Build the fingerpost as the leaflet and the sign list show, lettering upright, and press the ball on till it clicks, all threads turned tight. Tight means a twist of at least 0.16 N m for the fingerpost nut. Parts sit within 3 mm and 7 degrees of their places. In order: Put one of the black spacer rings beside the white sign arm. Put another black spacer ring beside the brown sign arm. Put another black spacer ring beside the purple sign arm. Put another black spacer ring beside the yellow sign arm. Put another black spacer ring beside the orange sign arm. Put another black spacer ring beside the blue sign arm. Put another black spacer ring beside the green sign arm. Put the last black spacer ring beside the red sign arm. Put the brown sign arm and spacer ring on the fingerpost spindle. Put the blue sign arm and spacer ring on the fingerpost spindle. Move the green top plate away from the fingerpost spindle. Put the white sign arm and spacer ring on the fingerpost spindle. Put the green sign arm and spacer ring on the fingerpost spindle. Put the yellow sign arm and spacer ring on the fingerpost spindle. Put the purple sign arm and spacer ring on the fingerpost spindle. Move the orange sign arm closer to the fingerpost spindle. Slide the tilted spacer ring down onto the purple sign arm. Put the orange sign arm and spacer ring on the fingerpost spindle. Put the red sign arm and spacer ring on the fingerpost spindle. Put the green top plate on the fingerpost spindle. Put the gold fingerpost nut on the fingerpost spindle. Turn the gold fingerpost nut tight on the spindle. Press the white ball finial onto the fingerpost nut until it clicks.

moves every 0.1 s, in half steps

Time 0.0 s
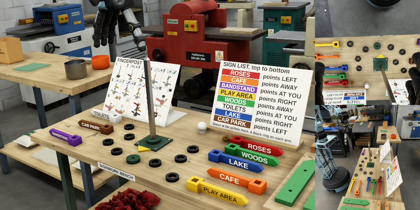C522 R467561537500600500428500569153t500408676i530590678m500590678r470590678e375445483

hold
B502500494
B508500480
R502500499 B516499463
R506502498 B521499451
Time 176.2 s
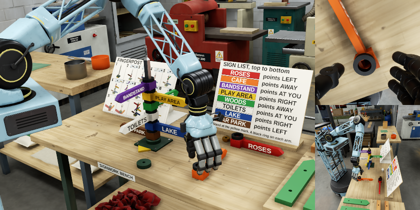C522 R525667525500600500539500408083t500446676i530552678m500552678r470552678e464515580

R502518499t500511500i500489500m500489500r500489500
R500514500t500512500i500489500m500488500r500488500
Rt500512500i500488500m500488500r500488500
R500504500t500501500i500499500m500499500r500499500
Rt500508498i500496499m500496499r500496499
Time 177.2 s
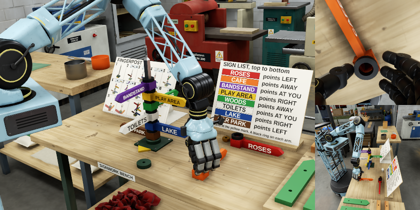C522 R525669525500600500539500408046t500464675i530535678m500534677r470534678e466517579

Rt500501500i500499500m500499500r500499500
Rm500501501
Rt500493502
Rt500492502i500505501m500504501r500505501
R500498500499500503500t500491501i500507500m500507500r500508500
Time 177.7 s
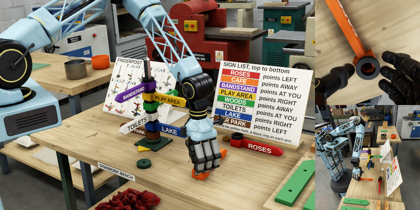C522 R525669525500600500539500408049t500463676i530535678m500535678r470535678e466517579

R499480498498496505500t500490500i500510500m500510500r500510500
R501458497498488505500t500491500i500509500m500509500r500509500e481480507
R506448504495474508500r500506500e476488516
R512454515490460519500
R517484523483452523500
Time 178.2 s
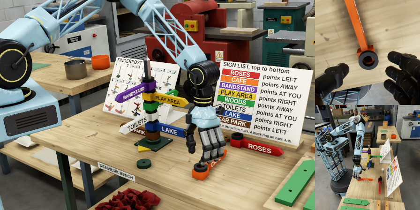C522 R526659527490599493559500419069t500453676i530545678m500545678r470545678e462515582

R516518524479450525500
R511540517482460520500
R506542511486472514500
R503528501492484507500
hold
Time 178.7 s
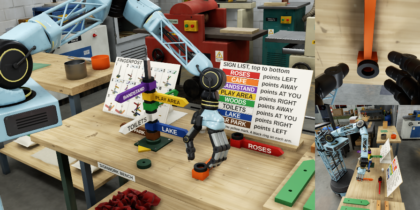C522 R528667529482596477578500438069t500453676i530545678m500545678r470545678e461529589

R498502501
hold
hold
hold
R501522502t500503500i500497500m500497500r500497500e502522506
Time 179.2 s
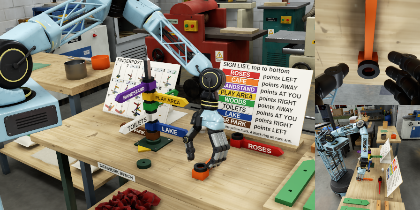C522 R528667530482596477578500438069t500453676i530545678m500545678r470545678e461529589

R501544502t500505500i500495500m500495500r500495500
R500546500
R499530498500498500500t500505500i500495500m500495500r500495500
R500514500t500506499
Rt500501500i500499500m500498500r500499500
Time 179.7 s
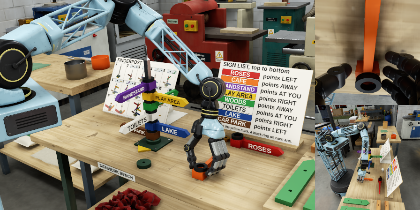C522 R528675530482596477579500439057t500459676i530540678m500539678r470539678e463536589

Rt500504499i500498500m500498499r500498500
Rt500499500m500500499r500499500
Rt500502500m500498500r500498500
R500502500t500504500i500495500m500495500r500495500
R500500500t500508500i500492500m500491500r500492500
Rt500511500i500489500m500489500r500490500
Rt500512500i500489500m500488500r500489500
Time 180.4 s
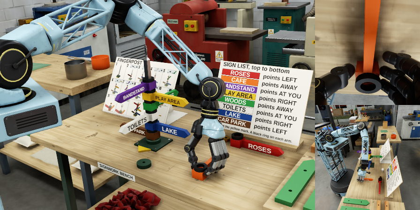C522 R528675530482596477579500439042t500466676i530534678m500531678r470532678e463535589

Rt500504500i500489500m500501500r500488500
Rt500499500i500489501r500501500
Ri500489500
Rt500508498i500501500m500494499r500495498
Rt500520494i500499498m500488498r500487497
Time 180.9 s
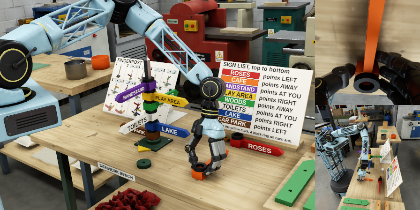C522 R528675530482596477579500439042t500466676i530520678m500532678r470531679e463535589

Rt500529490i500493496m500483496r500482495
Rt500526491i500493497
R500494500m500483495r500483495
R499472503t500525490
R496442506t500526490i500494498m500482495r500482495
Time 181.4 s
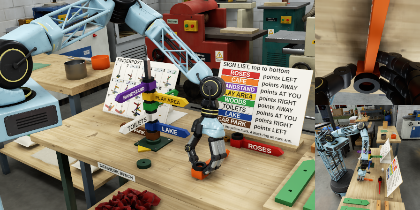C522 R528673530482596477579500439038t500470676i530520676m500531678r470529679e462534589

R489408517t500527489i500493497r500481494e458440514
R484386525t500528489i500492497m500481494e442426517
R479376536e434420517
R476376539500500500500e430418512
R474378544e425424511
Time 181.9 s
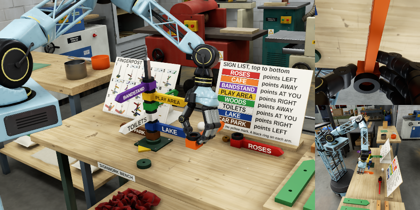C522 R524645537483596477579500439038t500470676i530520676m500531678r470529678e448514592

R471380547498498501500
R470382550
R469382553e422436502
R467384555e421442500
R464388558498498501500e420446498
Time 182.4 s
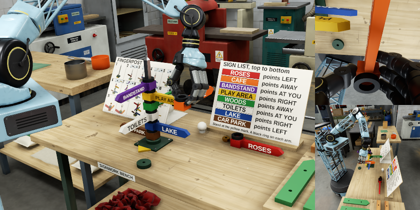C522 R515614550484596477580499440038t500470676i530520676m500531678r470529678e427496593

R462388559e421448494
R461390562e424450490
R458392565e427456487
R458396569e429460486
R455400573499498503500e430464486
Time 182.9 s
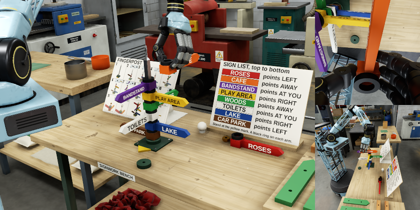C522 R505586566485596476580498440038t500470675i530520676m500531678r470529678e406483590

R452404578e435468486
R446418584e436478490
R447434591500500500500e441488497
R452462582
R461488566
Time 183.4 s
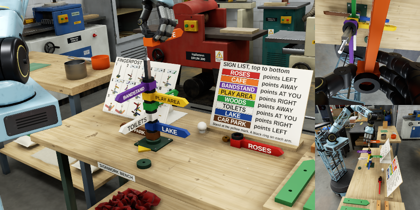C522 R491566588485596475581497441038t500470675i530520676m500531678r470529678e389478588

R480502538
hold
R500500500501500502500
hold
R499498503
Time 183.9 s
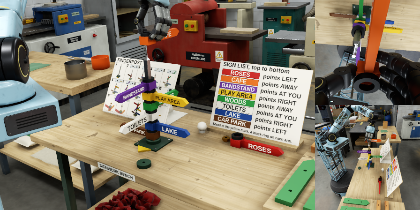C522 R489567592484596475581498441038t500470675i530520676m500531678r470529678e388479589

R496498517500498500500
R490498530
R488500537502496499500
R489504534502496499500e488512509
R492512524e492514512
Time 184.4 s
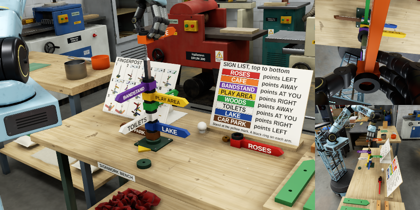C522 R486567599485596475582498443038t500470675i530520676m500531678r470529678e386480590

R495522515
R498538507
R500554500
R500558500
R500554500e501524519
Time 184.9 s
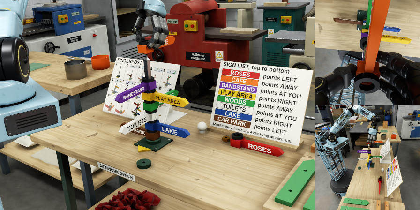C522 R486578601485596475582498443038t500470675i530520676m500531678r470529678e387484593

R500546500
R502542499
R501536497
R500532500
R498518501
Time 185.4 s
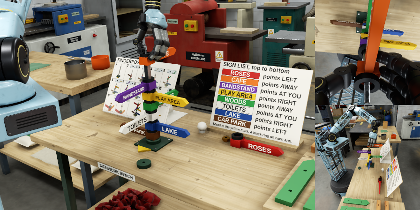C522 R486589601485596475582498443038t500470675i530520676m500531678r470529678e388489597

hold
Rt500527490i500493498m500480494r500480494
R500498500
hold
hold
R500530500
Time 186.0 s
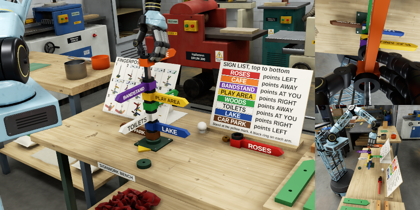C522 R486590601485596475582498443038t500470676i530520676m500531678r470529678e388489597

R500558500e505530519
R500564500
R500548500
R499526498
hold
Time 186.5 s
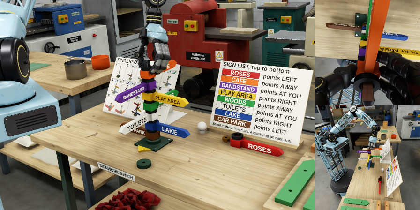C522 R486602601485596475582498443038t500470676i530520677m500531678r470529678e390495601

hold
R500498500
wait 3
R501498502
hold
hold
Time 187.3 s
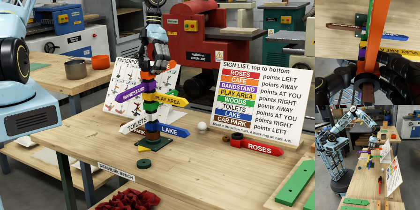C522 R486602601485596475582498443038t500470676i530520677m500531678r470529678e390495601

R501500502498498501500t500521493i500495498m500484495r500485496
R501498502496498501500t500507498i500498499m500495499r500495499
Rt500499500i500501500m500501500r500501500
hold
Rt500499500i500501500
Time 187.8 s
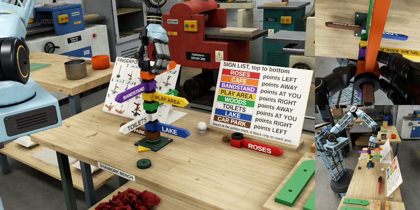C522 R486602601485595473583498444042t500468676i530521677m500533679r470531679e390496601

R503496501i500501500m500501500r500501500
R516474513500502500500t500497500i500503500m500502500r500503500
R534450523502506499500t500493499i500510500m500506499r500507499
R568436521504514499500t500488500i500516501m500509500r500508500e552498495
R596444511506520498500t500488500i500518501m500511500r500510499e578508496
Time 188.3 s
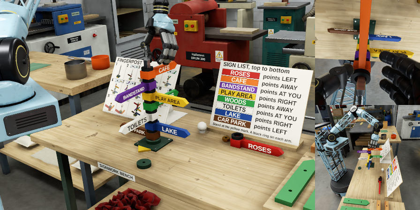C522 R496592606484596476579498439056t500460676i530532677m500539678r470537678e395495600

R614484491507526495500t500488500i500517501m500511500r500510500e597524497
R617528471509530495500t500489500i500514501m500511500r500511500e604538499
R611562460508532493500t500488500i500513500m500512500r500511500
R604578459509532490500t500489500i500511500m500511500r500511500
R595588458509534490500t500493500m500506500
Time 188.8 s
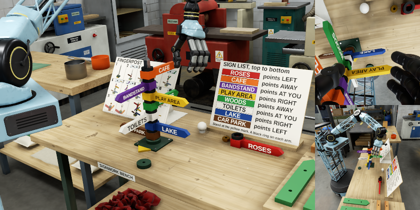C522 R524603599484598486559498419088t500445676i530553678m500556678r470553678e421505600

R591592457508536488500t500496500m500502500e580558497
R589598458508536488500i500502500m500499500e574564498
R583602458508536486500e571564495
R581602459508536486500e567566492
R579604461506534487500e564568489
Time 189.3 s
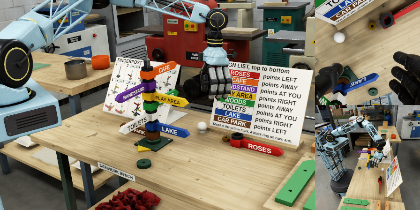C522 R547628589490599496530499405090t500442676i530555678m500556678r470556678e442522599

R576608463504532488500e563574487
R575610465503530486500e561578486
R569612468503528486500e556578483
R564610471502526489500e552578480
R549598477503518490500e542566482
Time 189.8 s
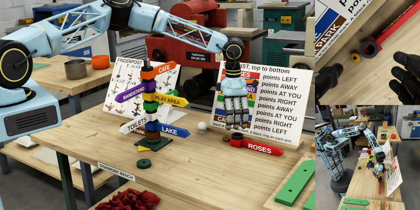C522 R566656581498600499505499400090t500442676i530555678m500556678r470556678e459543594

R531578486502510493500e529552487
R514544492e513532495
R505514496501502497500
hold
R499500498
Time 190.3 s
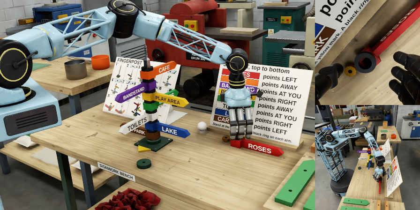C522 R568664580500600500502500400090t500442676i530555678m500556678r470556678e463550592

hold
hold
R499508498t500504500i500497500m500497500r500497500
R499518498t500507500i500493500m500493500r500493500
R499522498t500510500i500490500m500490500r500490500
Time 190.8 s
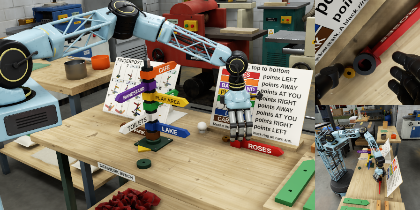C522 R568667580500600500502500400083t500446676i530552678m500552678r470552678e463551592

R500518500t500512500i500488500m500489500r500489500
R500512500t500512500i500488500m500488500r500488500
R500508500t500512500i500488500m500488500r500488500
R500504500t500503500i500498500m500498500r500498500
Rt500512498i500494499m500494499r500494499
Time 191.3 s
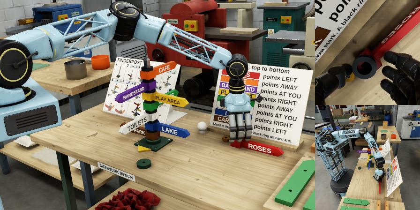C522 R568669580500600500502500400056t500459676i530538678m500539678r470539678e464552592

Rt500502500i500498500m500498500r500498500
Rt500501500i500499500m500499500r500499500
Rt500509498i500494499m500494499r500494499
Rt500501500i500499500m500498500r500498500
Rt500505500i500497500m500497500r500497500
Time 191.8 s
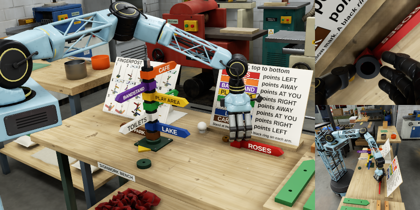C522 R568669580500600500502500400046t500465675i530534678m500534678r470534678e464552592

Rt500497501i500501500m500500501r500500501
R500500500
hold
Rt500497501i500501501m500501500r500501500
R500500500501500502500t500495500i500505500m500505499r500505499
R500494500500502504500t500492500i500508500m500508499r500508499
R501474497500510506500t500489500i500510500m500511500r500511500
R502452495502522510500i500508500m500508500
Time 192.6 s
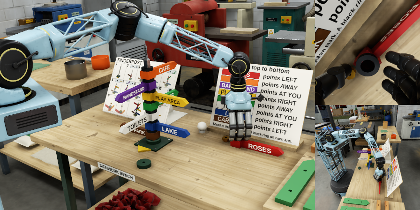C522 R569666580497600500497500400063t500456676i530542678m500542678r470542678e465552591

R508444488502542516500e532486471
R514456482505558524500e553502452
R519492482508566527500e566516437
R520524486512566525500e568530431
R514544492512554519500e554538445
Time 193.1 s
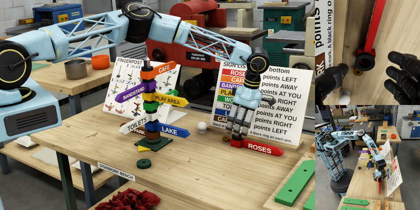C522 R572662577479597512447500415070t500453676i530545678m500545678r470546678e477552579

R506548498509538514500
R500530500507520506500
R500510500
hold
R499500498500500500500
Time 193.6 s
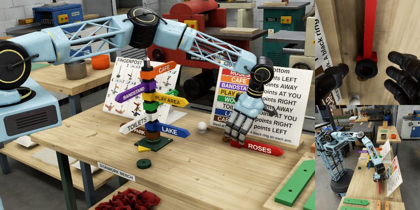C522 R572667577477596519437500422070t500453676i530545678m500545678r470546678e482557574

R500504500t500502500i500498500m500498500r500498500
R502520499t500505500i500495500m500495500r500495500
R504540500500502500500
R506542498t500505500i500495500m500495500r500495500
R503530501i500499500m500499500r500498500
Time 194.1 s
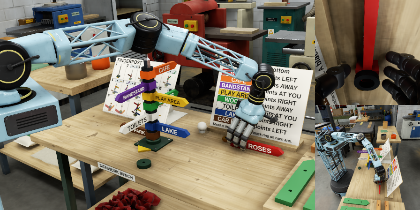C522 R574674577477596519436500423060t500457676i530540678m500541678r470541678e484561572

R501512502t500509498i500495499m500495499r500495499
Rt500501500i500500501m500499500r500499500
Rt500506499i500497500m500496500r500496499
Rt500498501i500499501m500500501r500501500
Rt500501500m500499500r500498500
Rt500503500i500496500m500496500r500496500
R498500501t500507500i500492500m500492500r500492500
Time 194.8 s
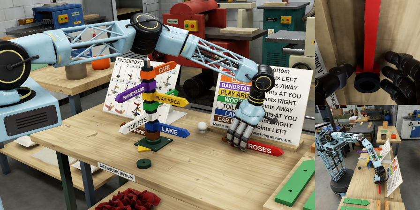C522 R573675577478596518436500423053t500462676i530539678m500537678r470537678e484562572

Rt500511500i500489500m500490500r500489500
Rt500511500i500488500m500489500r500488500
Rt500500501i500488500r500497500
Rt500498500i500488500m500500499r500502500
R500502500t500502499i500497500m500497499r500498499
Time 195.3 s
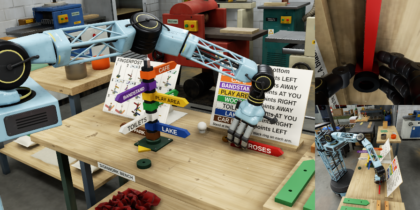C522 R573675577478596519436500423041t500466677i530523678m500530679r470530679e484562572

Rt500514496i500499499m500493498r500493498
Rt500525492i500496498m500487497r500486497
Rt500532488i500491496m500483495r500483495
Ri500491496m500482495r500483495
R500496500m500480494r500482495
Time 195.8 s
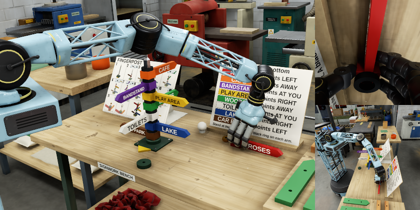C522 R573675577477596519436500423038t500470675i530519676m500531679r470530678e484562572

R494472500500492500500t500528489e493484509
R486442503500482500500e486466518
R469410509500464500500e470444533
R454392515500446500500e459432543
R445390519498434501500
